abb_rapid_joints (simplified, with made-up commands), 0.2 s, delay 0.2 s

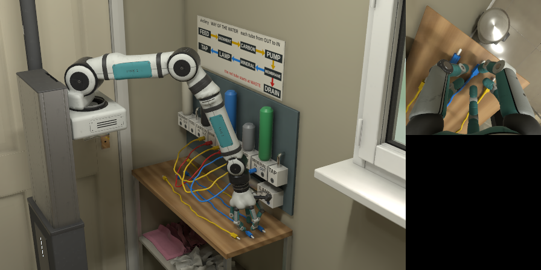R joints 39 75 84 4 11 157, 517 -363 847, 15 -11 -98, -93 32 -18, 41, tips 0 -28 147, 27 -9 146, 17 23 146, -16 23 146, -27 -9 146. Torso joints 935. Base. Camera -578 -1834 1956, 48 79 -38, 85 -52 -1
MoveAbsJ [38.9,74.9,83.6,4.1,10.7,156.7], v10, fine, tool0;
g_MoveTo 40.6;
Set_thumb [0.0,-28.2,146.6];
Set_index [26.8,-8.8,146.3];
Set_middle [16.8,22.8,146.1];
Set_ring [-16.5,23.0,146.2];
Set_little [-26.8,-9.0,146.2];
Set_torso [935.3];
Set_base [0.0,0.0,0.0];

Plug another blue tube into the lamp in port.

MoveAbsJ [39.7,78.7,79.5,6.2,11.2,154.9], v100, fine, tool0;
g_MoveTo 40.7;
Set_thumb [0.0,-28.5,147.0];
Set_index [27.0,-8.8,146.4];
Set_middle [16.8,22.8,146.2];
Set_ring [-16.8,23.3,146.2];
Set_little [-27.2,-8.6,146.2];
